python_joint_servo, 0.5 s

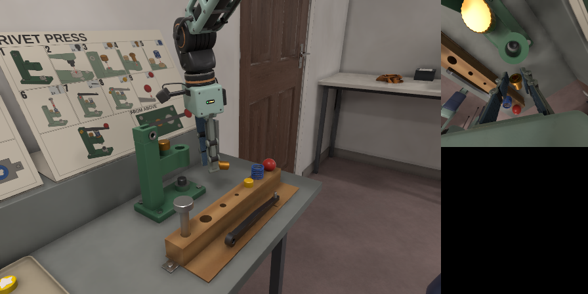R joints -35 64 -48 82 -133 -59 99, 592 41 87, -5 -6 -100, 85 -53 -1, 32. Torso joints 423. Base. Camera 222 540 375, 52 -77 -38, -83 -55 -1
arm.servo_j([-0.608, 1.114, -0.841, 1.439, -2.319, -1.022, 1.726])
arm.gripper.move(0.032)
torso.move(0.423)
base.move(0.000, 0.000, 0.000)

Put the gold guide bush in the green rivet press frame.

arm.servo_j([-0.443, 0.886, -0.720, 1.575, -2.143, -1.008, 1.393])
arm.gripper.move(0.021)
